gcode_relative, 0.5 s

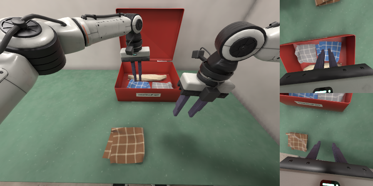R 362 -169 953, 0 9 -100, -2 -100 -9, 51. L 594 12 939, 1 -6 -100, 2 100 -6, 15. Base. Head 0 46. Camera 151 0 1279, 70 0 -72, 0 -100 0

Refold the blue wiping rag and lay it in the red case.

T2 G91 G1 X-18.4 Y-20.2 Z-41.0 A1.2 B0.8 C-0.4 S11.2
